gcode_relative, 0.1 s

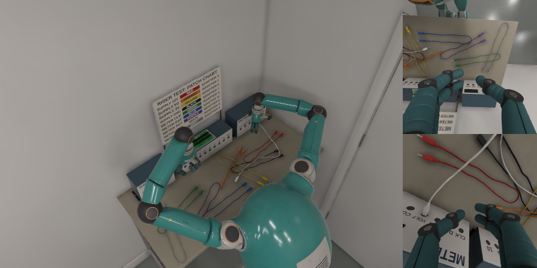R 506 -372 971, 4 1 -100, -55 84 -1, 17, tips 0 -17 145, 12 17 146, -12 16 147. L 369 187 1213, 5 1 -100, 0 100 1, 22, tips 0 20 145, 12 -19 147, -12 -19 147. Base. Camera -338 569 2305, 56 -38 -74, -62 -78 -8

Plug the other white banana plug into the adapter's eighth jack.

T1 G91 G1 X-9.7 Y20.4 Z0.0 A-0.1 B0.1 C5.8 S16.6
T2 G91 G1 X0.0 Y0.0 Z0.0 A0.0 B0.0 C0.0 S21.6
